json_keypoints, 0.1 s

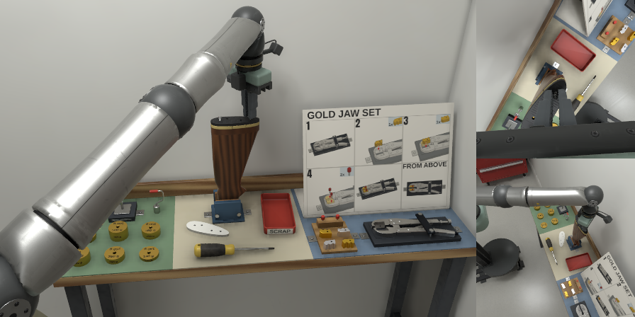R 635 -416 315, 4 -3 -100, -80 -60 -1, 8. Camera -435 -286 821, 86 -8 -51, -10 -100 -1
{"arm": {"points": [629.6, -411.6, 434.9, 645.8, -407.2, 315.3, 623.5, -423.8, 314.9]}}

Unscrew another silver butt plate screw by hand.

{"arm": {"points": [629.7, -411.6, 433.4, 644.8, -408.0, 313.8, 624.6, -423.0, 313.4]}}
